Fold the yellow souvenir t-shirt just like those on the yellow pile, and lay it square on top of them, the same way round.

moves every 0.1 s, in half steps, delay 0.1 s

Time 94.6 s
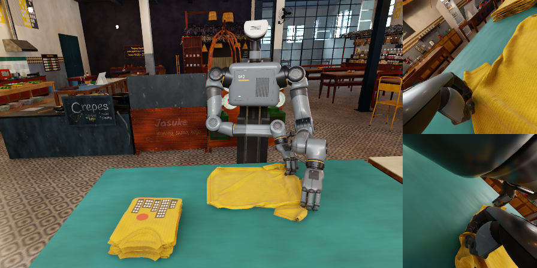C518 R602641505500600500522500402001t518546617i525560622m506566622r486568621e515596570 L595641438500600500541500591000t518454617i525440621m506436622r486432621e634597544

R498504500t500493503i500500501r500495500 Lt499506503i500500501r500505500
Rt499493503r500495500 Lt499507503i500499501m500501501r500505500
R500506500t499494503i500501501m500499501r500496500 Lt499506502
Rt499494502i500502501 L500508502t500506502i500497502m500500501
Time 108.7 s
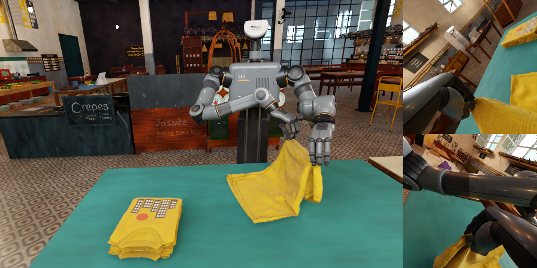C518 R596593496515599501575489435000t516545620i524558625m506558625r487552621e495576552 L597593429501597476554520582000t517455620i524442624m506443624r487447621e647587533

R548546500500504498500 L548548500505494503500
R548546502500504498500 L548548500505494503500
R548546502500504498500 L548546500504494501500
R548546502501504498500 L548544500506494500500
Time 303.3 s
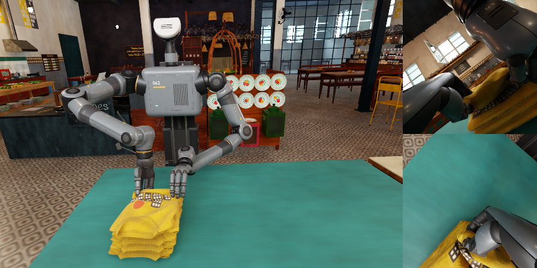C518 R434623438495565424505576564004t518537623i525558625m506557625r487551621e366542488 L471624435494572431505569572001t512459622i525442625m506441626r487449621e548598536

R498502498496500502500 L500496498496500500500
R498500496494500502500 L498494496494500500500
R498500494490500503500 L498494494492500500500
R498498492490500503500 L498494494490500501500
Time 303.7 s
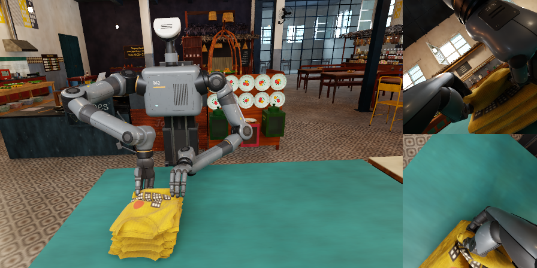C518 R434623438494562422505578562004t518537623i525558625m506558625r487551622e366541487 L471623435494570428505572569001t512459622i524442625m506440626r487449621e548598536

R498498492490500501500 L500494494490500501500
R498500492488500501500m500488494 L500496494490500501500
R498500492488500501500 L500498494488500501500
R498500492488500501500 L500498492488500501500
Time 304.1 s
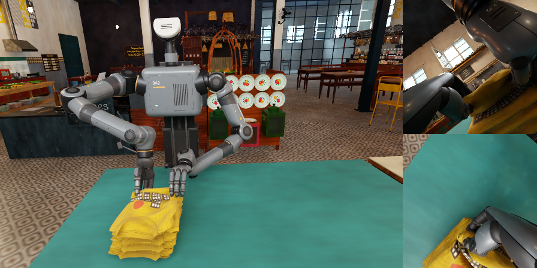C518 R434622436494556417504583556004t518537623i524558625m506558625r487551622e366541488 L471622433494564423505577564001t512458621i524442625m506440626r487449621e548598535

R500500492490500503500 L500500492490502501500
R500500492490502503500 L500502492492502500500m500515493
R500500492492502500500 L500502494494500500500
R500502496496500500500 L500500496496500500500
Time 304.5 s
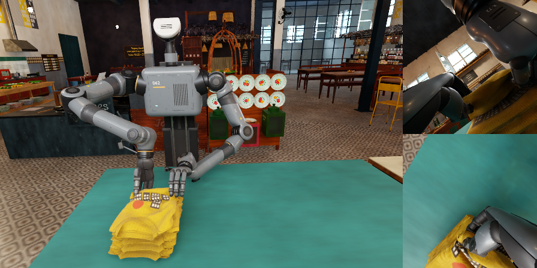C518 R434622434493549413503587549004t518537623i524558625m506558625r487551622e366541487 L471621432493558419505582557001t511458621i524442625m506440626r487449621e548597532

hold
hold
hold
R500502498498500500500
hold
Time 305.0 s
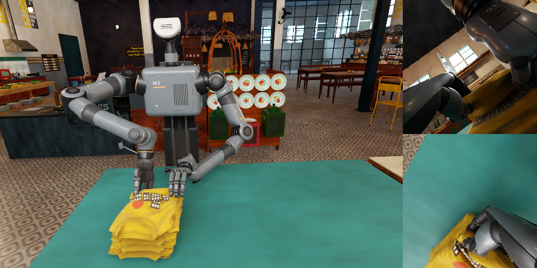C518 R434622434493548412503588547004t518537623i524558625m506558625r487551622e366541487 L471621431493556418504583556001t511458621i524442625m506440626r487449621e548597532

hold
Lt510470485
hold
hold
Li498522490r500501500
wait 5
R500500500502500500500
R500500500506500500500 L500500500504500500500
R500500500508500500500 L500500502508500500500
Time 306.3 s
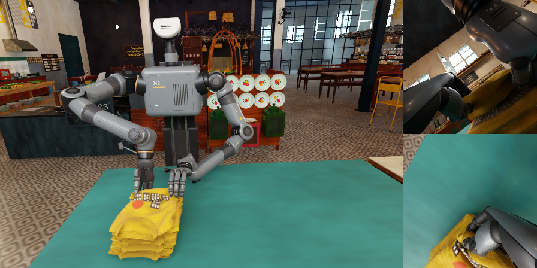C518 R434622434493548412504588548004t518537623i524558625m506558625r487551622e366541488 L471621431493556418504583556001t511458621i524442625m506440626r487450621e548597532

R500500502510500499500 L500500502510500497500
R500500504514500499500 L502498502512500497500
R498498502518500499500 L502498504514498499500
R498498502518500499500 L502500504514498499500
